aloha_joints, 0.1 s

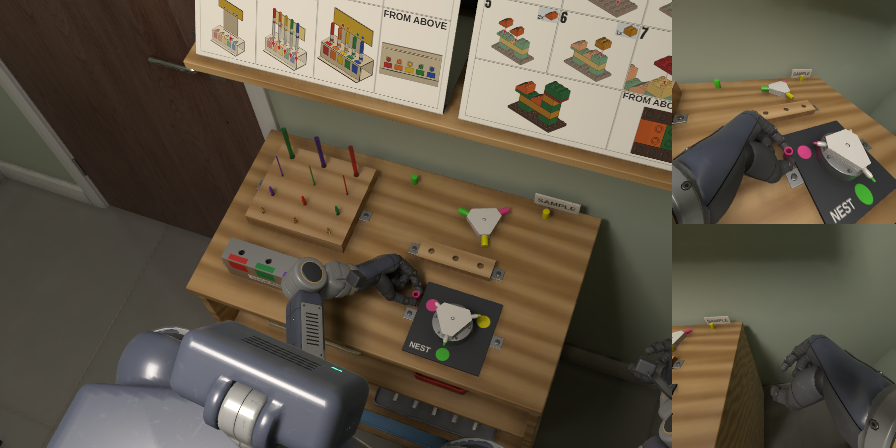R joints 85 23 -45 100 52 -79 7, 456 -384 112, 24 52 -82, 91 -42 0, 14, tips 16 26 124, 15 68 126, 6 43 74, -10 40 66, -22 39 60. L joints -68 30 95 90 26 -77 -25, 479 33 18, -8 -70 -71, -99 12 0, 2, tips 15 -35 124, 16 -59 125, 7 -44 68, -10 -40 60, -22 -41 54. Torso joints 610. Base. Camera -105 -265 1445, 41 30 -86, 38 -91 -14
[-1.193, 0.515, 1.650, 1.570, 0.445, -1.338, -0.433, 0.02, 0.015, -0.035, 0.124, 0.016, -0.059, 0.125, 0.007, -0.044, 0.068, -0.010, -0.040, 0.060, -0.022, -0.041, 0.054, 1.475, 0.396, -0.786, 1.751, 0.900, -1.386, 0.129, 0.15, 0.016, 0.026, 0.124, 0.015, 0.068, 0.126, 0.006, 0.043, 0.074, -0.010, 0.040, 0.066, -0.022, 0.039, 0.060, 0.610, 0.000, 0.000, 0.000]

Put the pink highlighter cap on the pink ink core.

[-1.214, 0.517, 1.610, 1.621, 0.383, -1.337, -0.411, 0.00, 0.015, -0.040, 0.122, 0.017, -0.055, 0.124, 0.007, -0.044, 0.066, -0.010, -0.041, 0.059, -0.022, -0.041, 0.053, 1.428, 0.415, -0.801, 1.727, 0.933, -1.388, 0.101, 0.15, 0.015, 0.026, 0.124, 0.015, 0.068, 0.125, 0.006, 0.044, 0.074, -0.010, 0.040, 0.067, -0.021, 0.040, 0.060, 0.610, 0.000, 0.000, 0.000]
